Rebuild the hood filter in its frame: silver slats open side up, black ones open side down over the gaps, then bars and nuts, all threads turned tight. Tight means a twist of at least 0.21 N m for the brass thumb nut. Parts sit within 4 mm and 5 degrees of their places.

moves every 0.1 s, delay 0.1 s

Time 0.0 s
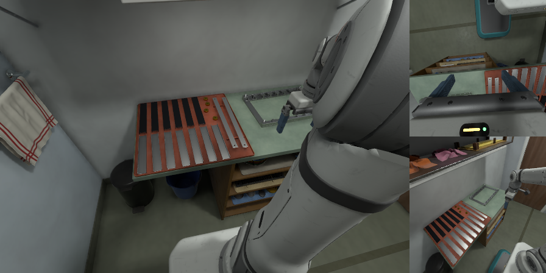C547 R574603354500600500402500481110e534515275

hold
B500500498
B500500493
B500500484
B500500472
B500500461
R501500500 B500500450
B500500440
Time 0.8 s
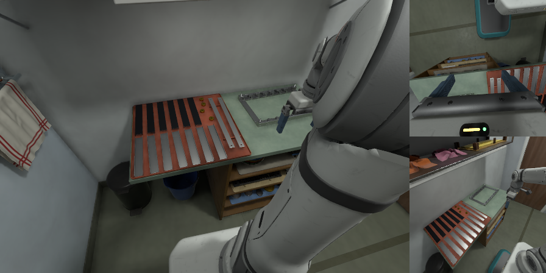C547 R574603354500600500402500481110e534515275

B500500430
B500500421
R501500499 B500499412
B501499402
B501499393
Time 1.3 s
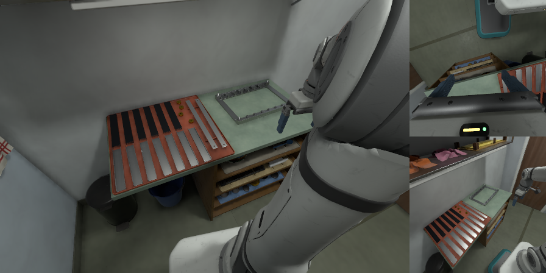C547 R575603354500600500402500481110e534515275

R500500500500501500500 B500499386
B500498380
B500498377
B499499374
B500497374
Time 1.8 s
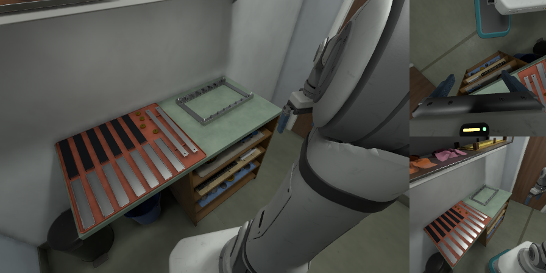C547 R575603353500600500402500482110e534515274

R501500500 B502495374
B499498376
B497499377
B501493387
B500495391
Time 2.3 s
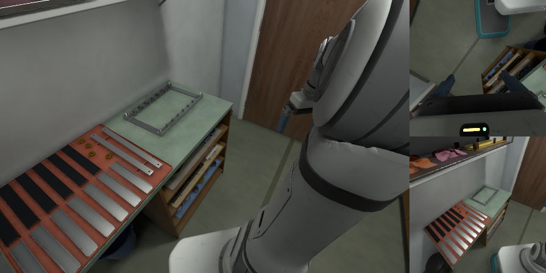C547 R575602354500600501402500482110e536515277

B498498395
B501493402
B501493409
R501502503 B498497418
B499494422
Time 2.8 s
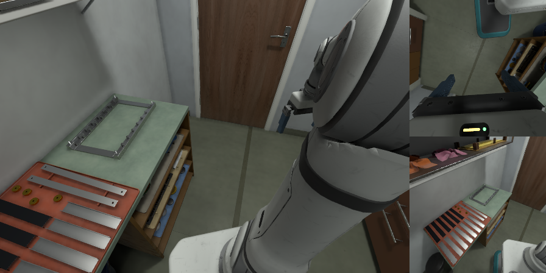C547 R574604353499600499402499482110e533515273

B499492430
B497495436
B497494441
B497492451
B496493459
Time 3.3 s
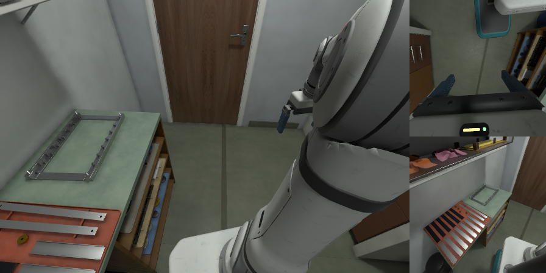C547 R575603354500600500402500482110e535515275

R498499498500499500500 B497493466
B498492476
B500492485
R498500500 B507492491
B517492495
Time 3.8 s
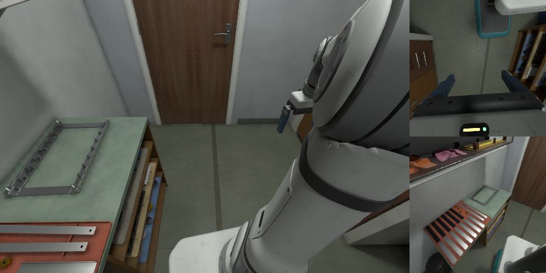C547 R574603354499600500402499481110e534515275

B527493505
B535495514
B542496516
B547496516
B550497516
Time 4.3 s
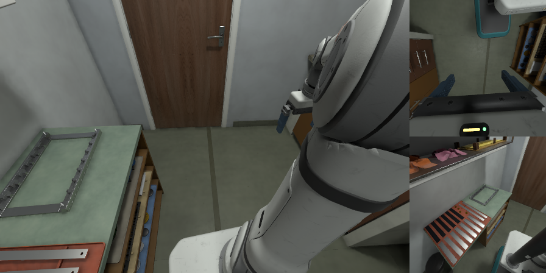C547 R574603354500600500402500482110e534515275

B552498517
B552498517
B550499517
B546499517
B540500517
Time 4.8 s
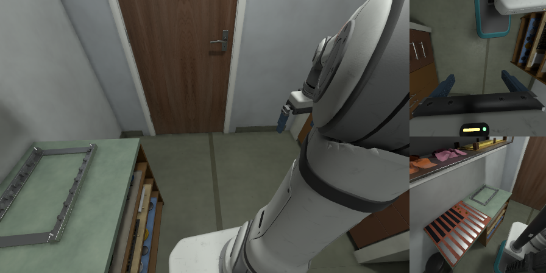C547 R574603354500600500402500481110e534515277

B532500517
B523500517
B514500516
B506501516
B502501517
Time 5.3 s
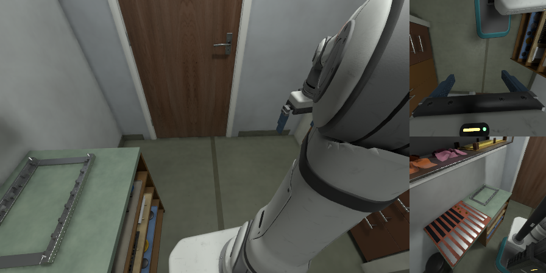C547 R574603354500600500402500481110e534515275

B502502521
B504502529
B505502539
B506502549
R499500500 B508502559
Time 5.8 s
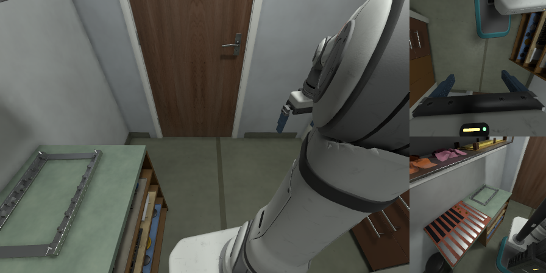C547 R574603354500600500402500481110e534515275

B510502568
B511503577
R500500500 B512503586
B513504595
B514504602
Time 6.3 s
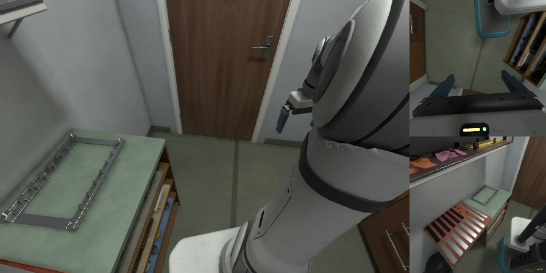C547 R574603354499600500402499481110e533515276

R499500501 B515504608
B516505613
B517506614
B515504613
B515506617
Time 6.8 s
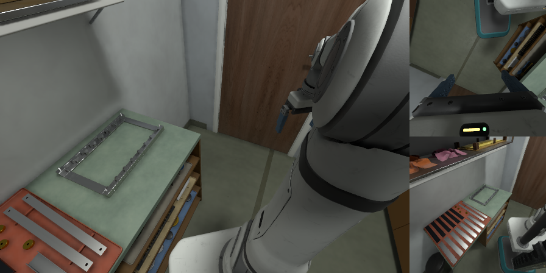C547 R574603354500600500402500482110e535515275

B518510609
R493500504500499499500 B515505599
R506500497 B514505601
B519511592
B517508582
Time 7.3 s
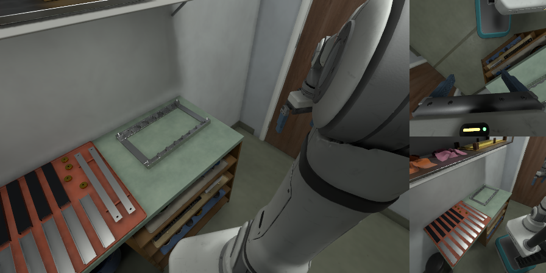C547 R573603355499600501402499481110e531516277

R503500499 B514504578
B514508577
B513508573
B509505572
B511509569
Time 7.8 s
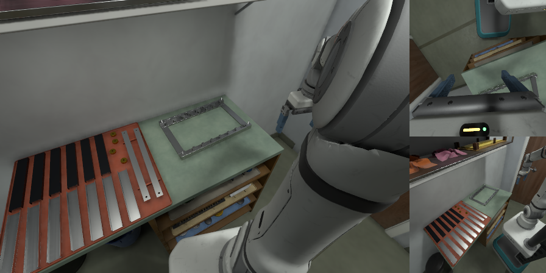C547 R574603353500600500402500481110e537515273

R496500502 B509511559
B506507552
B504509546
R499500500500501500500 B503511539
B501510533
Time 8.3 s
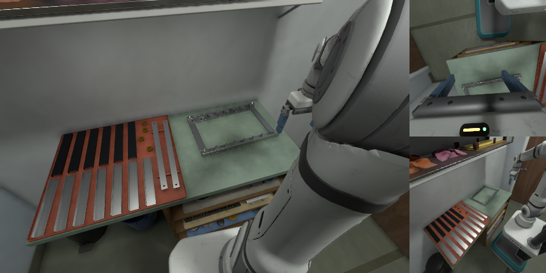C547 R573603354499600501402499481110e533515275

B501511529
B501512520
R498500501
R503500499
hold
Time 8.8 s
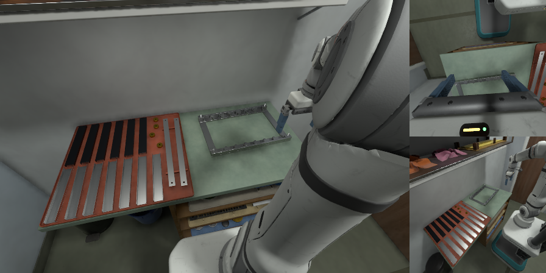C547 R574603354500600500402500482110e535515274

hold
hold
R500500500
hold
hold
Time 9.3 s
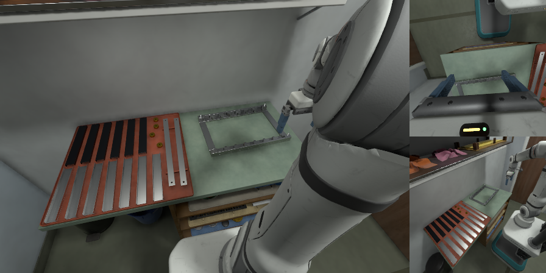C547 R574603354500600500402500482110e534515275

hold
hold
B502500500
B510500502
B522500504
B531500505
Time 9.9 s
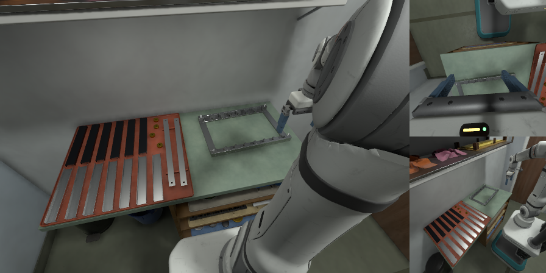C547 R574603354500600501402500482110e533515277

B534499502
B528498501
B517499501
hold
hold
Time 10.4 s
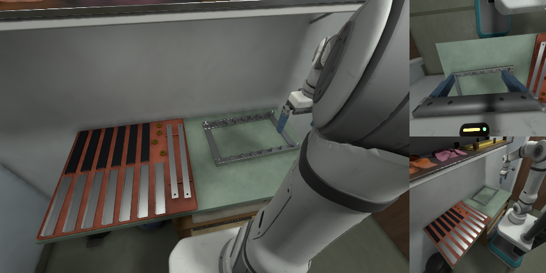C547 R574603354500600500402500482110e534515274

hold
hold
hold
hold
R493504501 B500500500
R483509503500500500494
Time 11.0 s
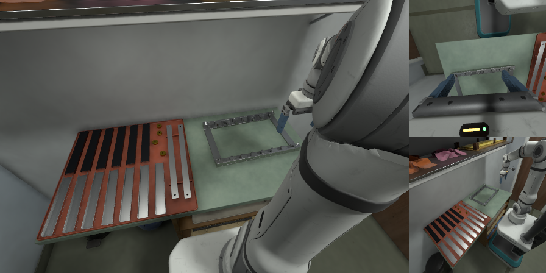C547 R574603354500600500402500482110e534515275

R469516506
R458521508500500500487
R450525509
R447526508500500500480
R445526507
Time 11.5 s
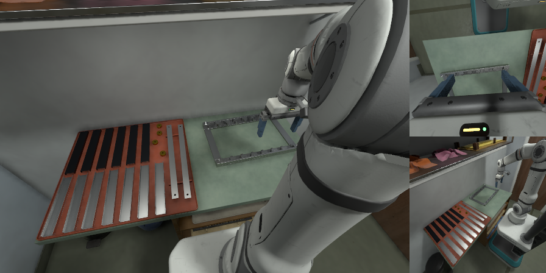C547 R555613357500600500402500482110e533515276

R444526505500500501477
R444526504
R444525503501500501487
R444525501
R444525499500500501492
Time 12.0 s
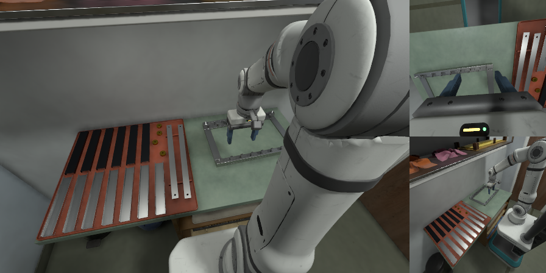C547 R530624359500600500402500482075e531516281

R444525498
R444525496500499501493
R444525494
R444525492500500501494
R444525492
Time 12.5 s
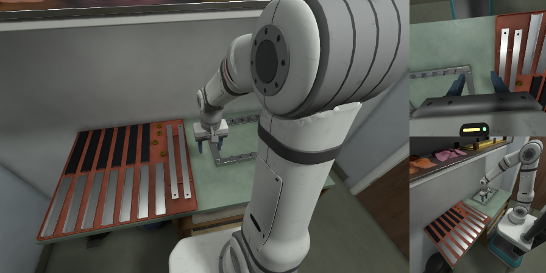C547 R503637357500600500402500481060e524518290

R445526491500500501495
R445526489
R446527487
R447528487
R450527487
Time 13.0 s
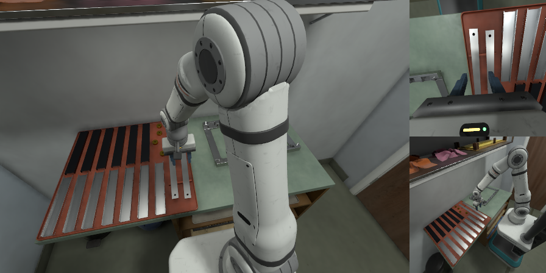C547 R473651351500600500402500481049e507524302

R459523489
R469516492
R481510495
R489506498
R495504499
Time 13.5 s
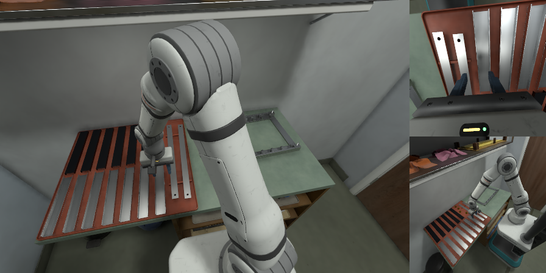C547 R457660347500600500402500481049e497528305

R497502499
hold
hold
hold
R498504499
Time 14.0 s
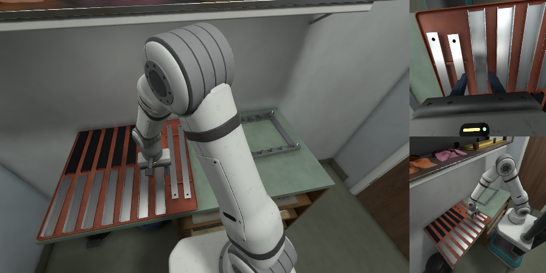C547 R455661346500600500402499481049e495529306

R495510497
R493518497
R494523497
R497522498
R499517499
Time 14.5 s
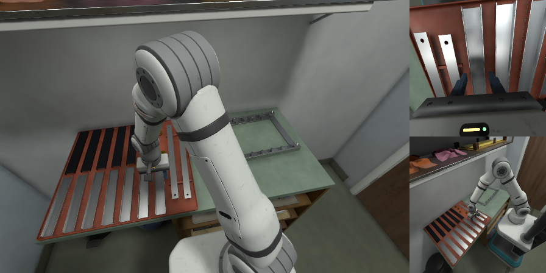C547 R453669345500600500402500481049e491532308

R501511500
R501508500
hold
hold
R500500500
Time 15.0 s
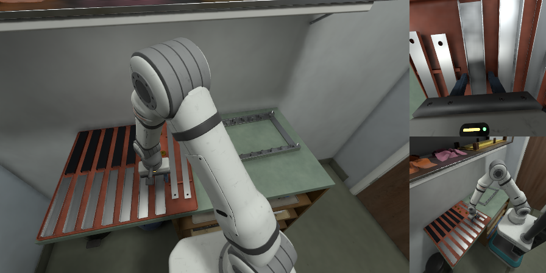C547 R453673345500600500402500481049e488535311

R500500500500500500460
R500500500500500500460
R500500500500500500460
hold
R500500500500500500461
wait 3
R500492500
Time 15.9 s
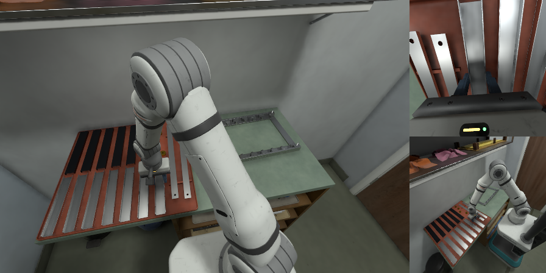C547 R453674345500600500402499481037e488535312

R501483501
R506471505
R513463512
R523465522501499500500
R532473531
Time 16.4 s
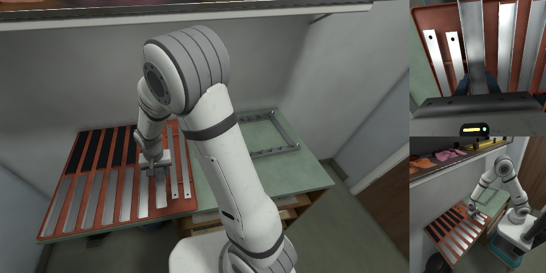C547 R456662348499600500402499481037e494530307

R539483537501499500500
R541490539502500500500
R541495539
R541498539502499499500
R542500540502499500500
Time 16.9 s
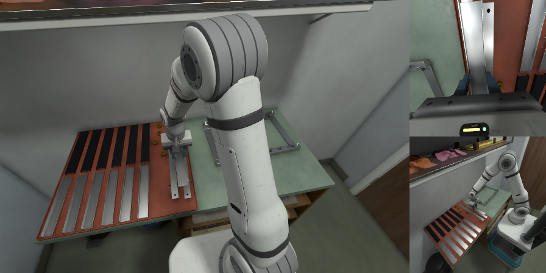C547 R476655367499600502402499480037e507527310

R542500540502499500500
R542500539502499500500
R541500539502499500500
R541501539502499500500
R541503539502499500500
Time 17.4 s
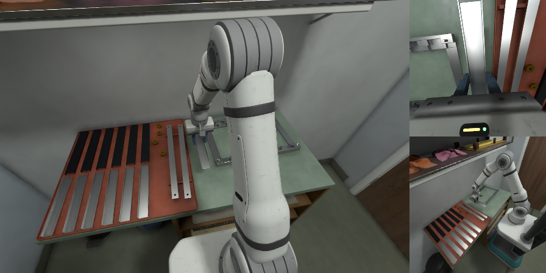C547 R496655387498600505402499478037e515530320

R540505538
R537505535
R529505527501500499500
R519503518
R511502510
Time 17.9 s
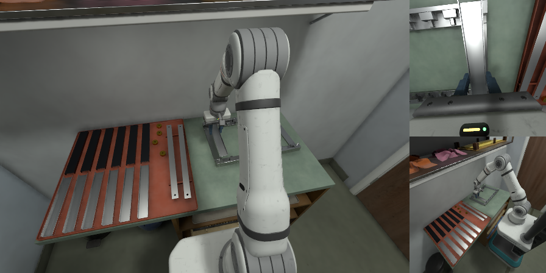C547 R514658403498600507403500477037e523536330

R507501506
R504501504
R502500502
hold
hold
hold
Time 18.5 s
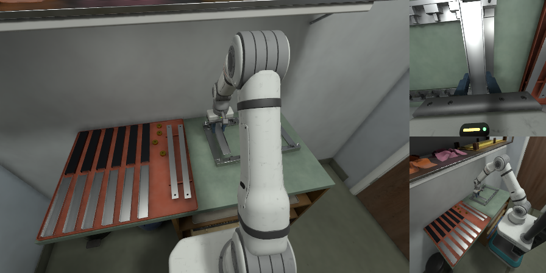C547 R517658406498600507403500477037e525538332

R501506502
R502513503
R503523502
R503527500
R502525498
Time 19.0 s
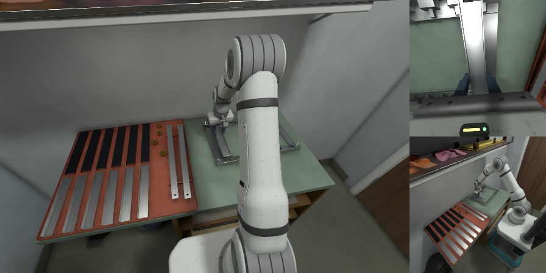C547 R518665407498600507403500477037e525540335

R501520498
R500513499
R500509500
R500505500501500501500
hold
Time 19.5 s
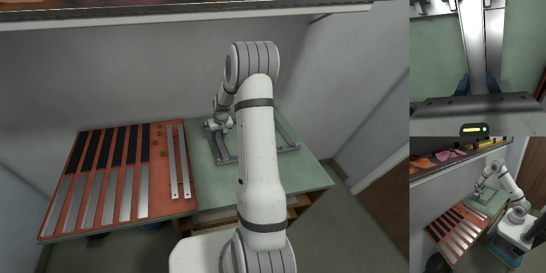C547 R518673406498600506403500477038e525545340

hold
R500501500500500500510
R500501500500500500505
hold
hold
R500499500
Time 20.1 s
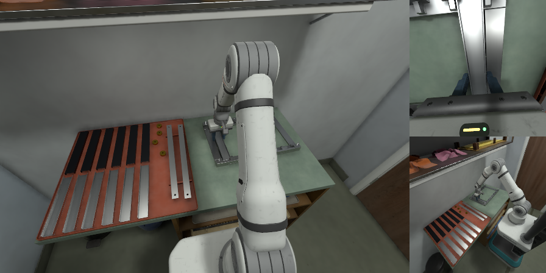C547 R518673406498600507403500477042e525545340

R500492500
R498484499
R492473493
R483468486
R471471476
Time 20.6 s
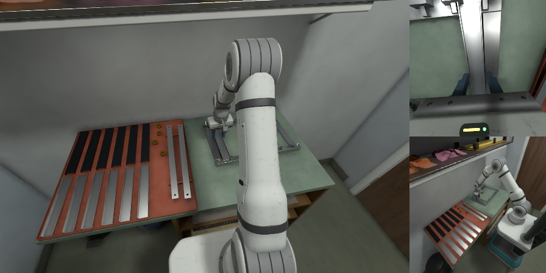C547 R516666405498600507403500477042e524540334

R463480469499500500503
R458488465
R456493464498501500500
R456497463
R456499463498501500500
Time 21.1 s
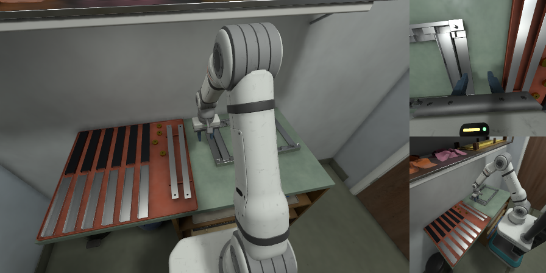C547 R497658389498600506403500478045e515532322

R456499463
R456499464498501500503
R456500464
R457500464498501500500
R457500463
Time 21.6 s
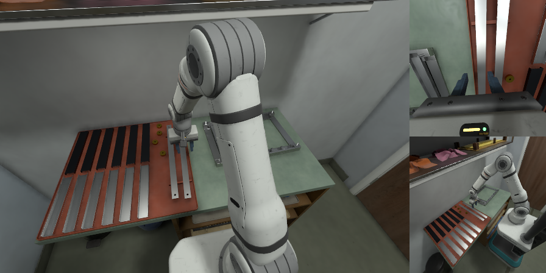C547 R475657370499600504402500479048e505529313

R456500463498501500500
R456502464
R456503464
R458505465499501501500
R461506467
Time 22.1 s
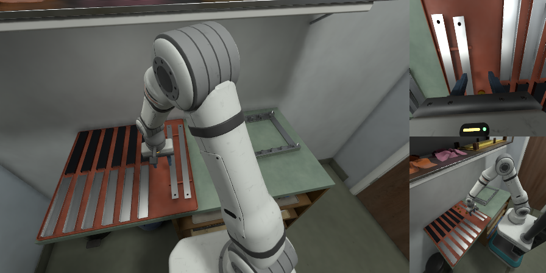C547 R453658352500600502402500480048e494530306

R470506475
R479504483499500500500
R487502490
R492502494
R496502497
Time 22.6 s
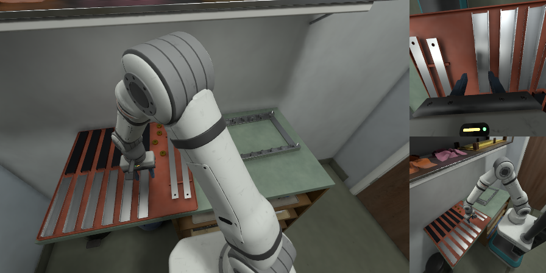C547 R441660342500600501402500481048e489531304

R498501499
hold
hold
hold
R499504495
R497509491
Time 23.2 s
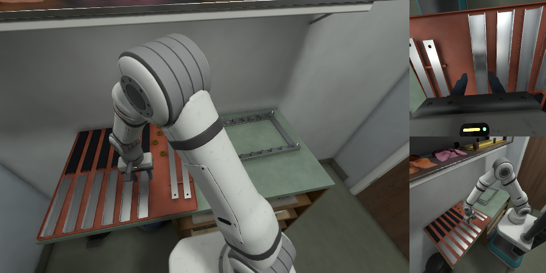C547 R440661341500600500402500481048e488532304

R496517489
R497523491
R498523495
R499519498
R500512500
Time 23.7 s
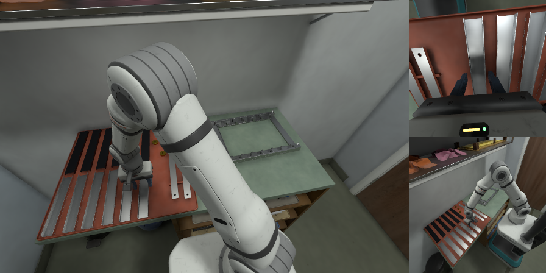C547 R439669337500600500402500481048e483535305

R500508500
R500504500
hold
hold
R500500500500500500460
